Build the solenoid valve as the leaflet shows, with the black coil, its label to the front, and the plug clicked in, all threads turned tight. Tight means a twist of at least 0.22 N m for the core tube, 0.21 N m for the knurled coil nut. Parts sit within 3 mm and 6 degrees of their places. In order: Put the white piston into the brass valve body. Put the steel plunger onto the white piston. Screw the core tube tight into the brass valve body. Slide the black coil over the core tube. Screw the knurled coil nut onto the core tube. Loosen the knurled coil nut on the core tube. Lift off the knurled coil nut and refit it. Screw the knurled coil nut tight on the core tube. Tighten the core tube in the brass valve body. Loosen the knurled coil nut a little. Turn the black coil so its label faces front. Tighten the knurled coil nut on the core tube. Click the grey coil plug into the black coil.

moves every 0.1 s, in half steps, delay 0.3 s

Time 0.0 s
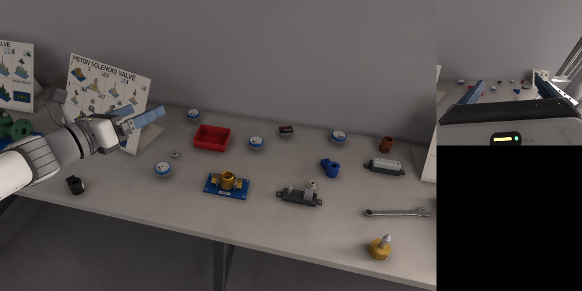C542 R463600389567507574570460441110e431557260

hold
B503500502
B511500507
B521500515
B531501525
B540501533
R500500502 B547501539
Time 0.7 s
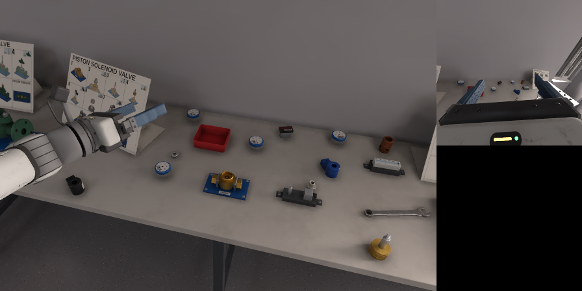C542 R464600391566507574570460441110e433557262

B551502544
B552502548
R498500500 B550502548
B545503546
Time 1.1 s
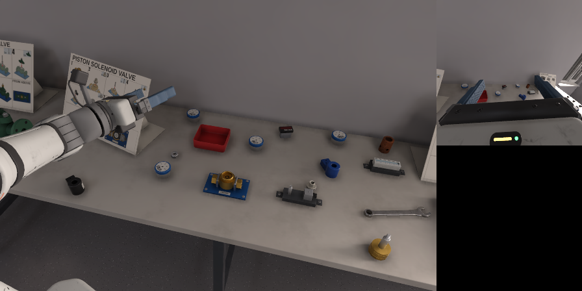C542 R466600408562507578574460445110e441557276

B538503540
R500500500 B528504531
B517504520
hold
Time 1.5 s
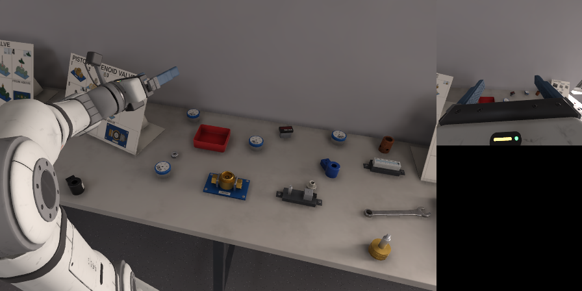C542 R464600428554507584579460453110e453557294

R500498496
hold
hold
hold
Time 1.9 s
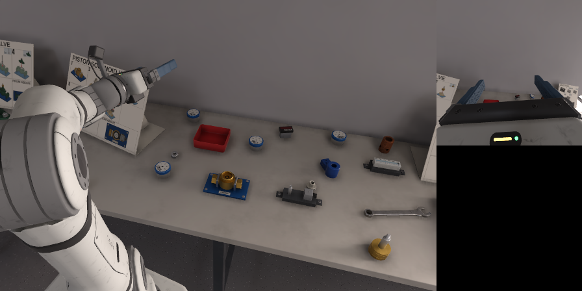C542 R462600435550507586581460456110e457557302

hold
hold
hold
R520502499498502500465 B500500500
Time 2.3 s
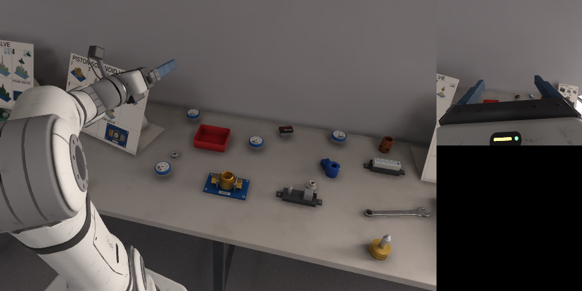C542 R462600434550507586581460456110e457557302

R540506498494504500500
R556512500492506500500
R562516500490508500500
R572526499488508500500
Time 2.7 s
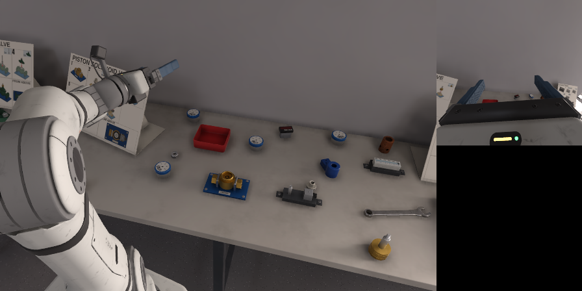C542 R465600434551508586580460456110e457557302

R582534499484510503500
R590546498480510503500
R594554498476510505500
R596562498474508507500
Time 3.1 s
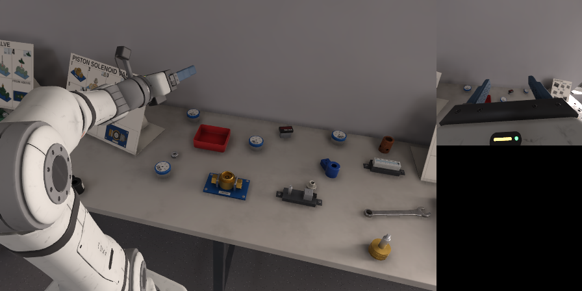C542 R479605434555515582578457455079e453557301

R596566498476506509500
R594570498476506509500
R590572498476506511500
R588574501476504513500
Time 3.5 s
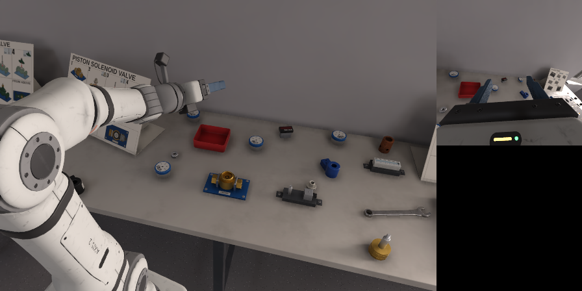C542 R499616434559531575578453458075e449556307

R586576499477502515500
R584578499479500517500
R582578499481498519500
R582578499483498521500
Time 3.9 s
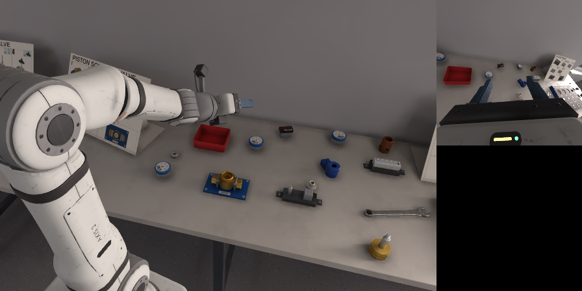C542 R518631434558548567581453464075e450555320

R580578499483498521500
R578580499485496521500
R576580499487494521500
R576580499491492520500
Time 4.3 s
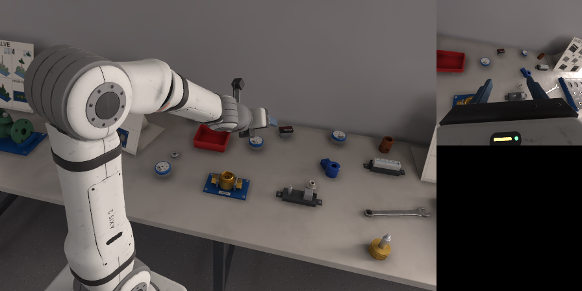C542 R535648433549564560587461471075e460556335

R574580499493492520500
R574580501495492520500
R574580501495490520500
R572580501497488520500
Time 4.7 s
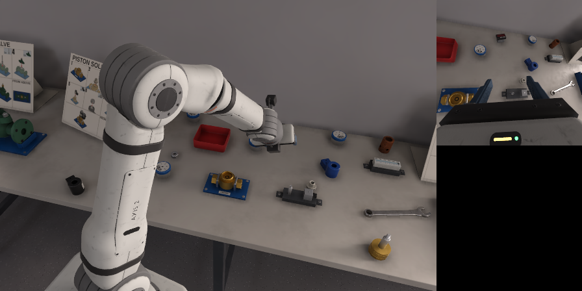C542 R551665433535575556594472479075e476561348

R572580501499488518500
R568578501501488516500
R564574501503488516500
R554562502502490512500
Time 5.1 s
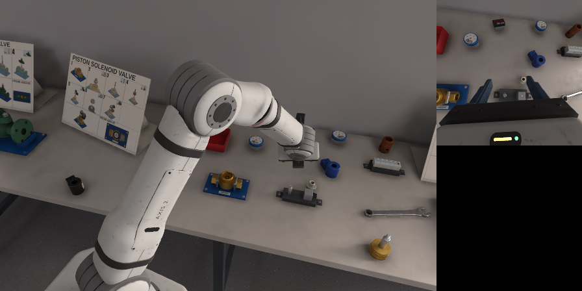C542 R566682433519581555598486487075e496572357

R542550500502492510500
R532538501502492506500
R524530501502494504500
R514516499
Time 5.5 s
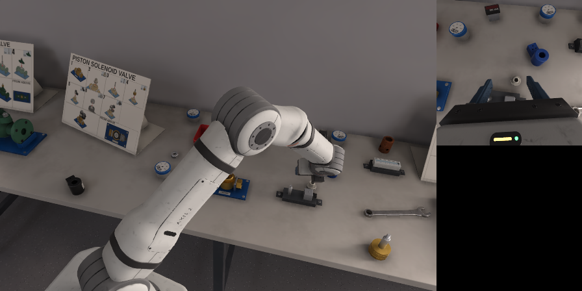C542 R579697434506582557600497495075e513587362

R504504500
R500498500
R500500500
R500504500500500500475
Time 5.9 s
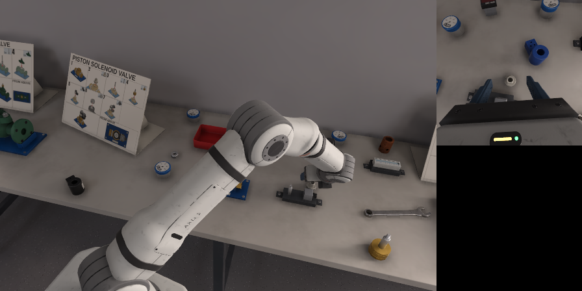C542 R583702434501581558600500498075e520594363

R500514504
R502526510
R503534514
R501534516
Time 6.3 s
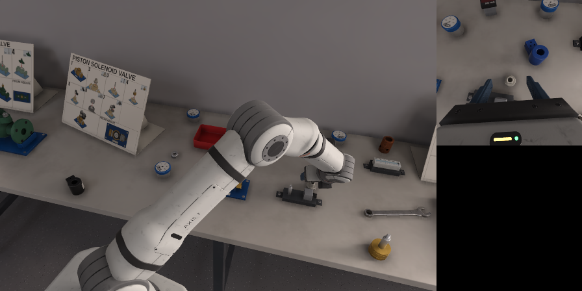C542 R583703434501581558600500498074e520594363

R501530514
R500524512
R500514506
hold
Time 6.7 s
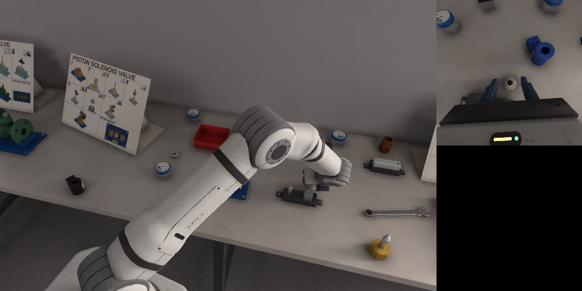C542 R583709437501581558600500498050e522599365

hold
R500498500500500500460
R500500500500500500460
R500500500500500500460
R498500500500500500462
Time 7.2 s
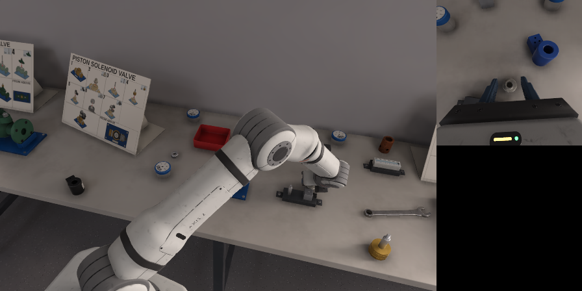C542 R583712438501581558600500498050e523601367

hold
R500498500
hold
hold
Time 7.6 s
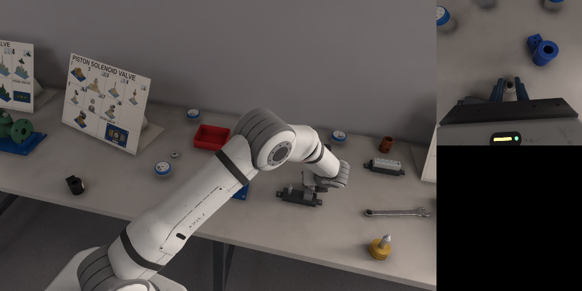C542 R583712438501581558600500498020e523601367

hold
hold
R498482500502500500500
R494462500
R486450499504502498500
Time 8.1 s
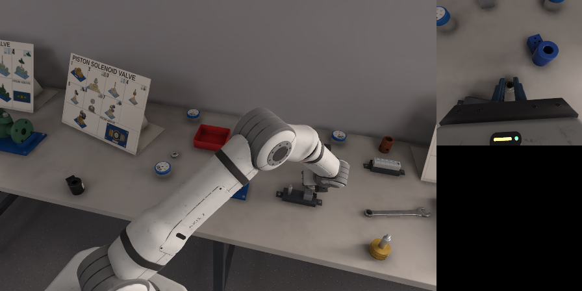C542 R583712438501581558600500498018e523601367

R476448499506504496500
R460444498506506496500
R444440498506504498500
R424444497506504500500
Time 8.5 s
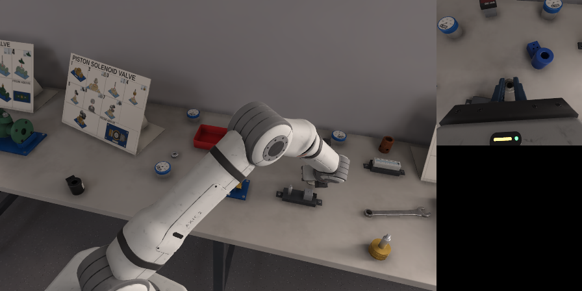C542 R581704438503580560600499497018e521597365

R412454495
R402464494502502502500
R398472494
R396480494
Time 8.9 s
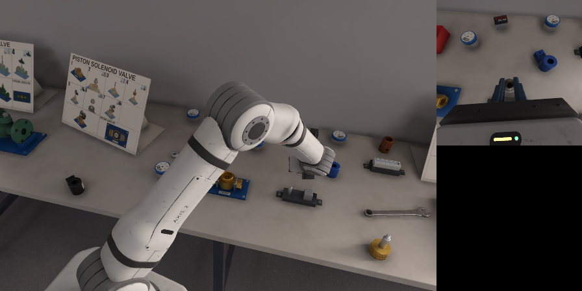C542 R568693437506577563600497493018e510584362

R394486494
R394492494498498502500
R394498494496498502500
R394506494496496502500
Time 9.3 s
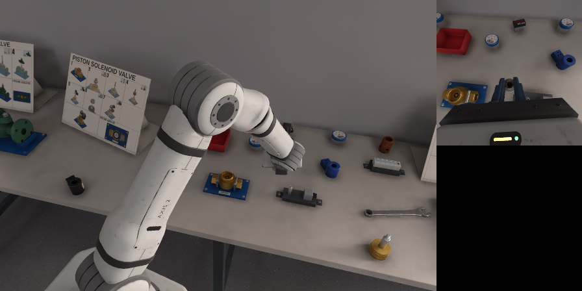C542 R547687436507577564600498492017e497573359

R396510494494494502500
R410514494494494502500
R426518495494494502500
R446520496494496502500
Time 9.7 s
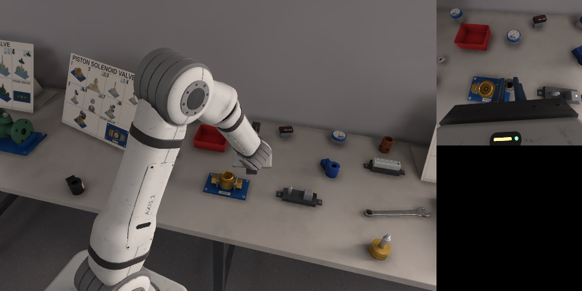C542 R525687435505578562600498494017e485567357

R464518497496498502500
R482510497498498502500
R494504498
hold
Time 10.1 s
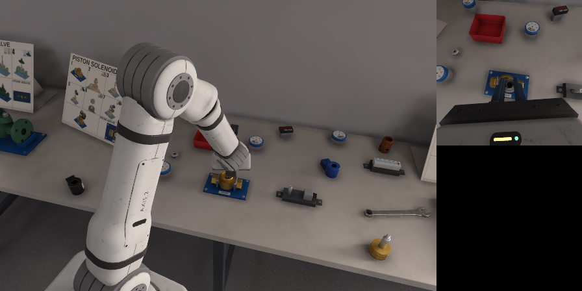C542 R511691434502581559600499498017e478565358

hold
R498506512
R497514522
R497522520
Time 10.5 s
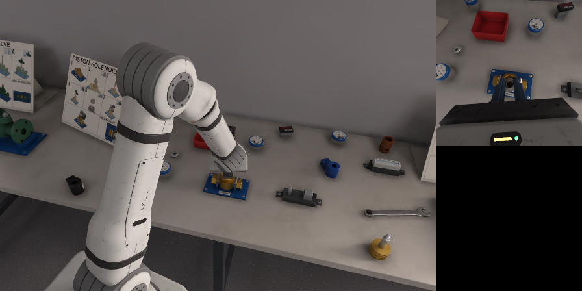C542 R509692434501581558600500498017e478565359

R498526508
R500522500
R500520498
R500518500
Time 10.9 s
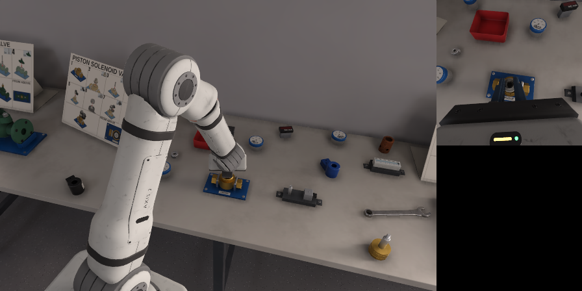C542 R509695437501581558600500498017e479567362

R498520502
R498510502
hold
hold
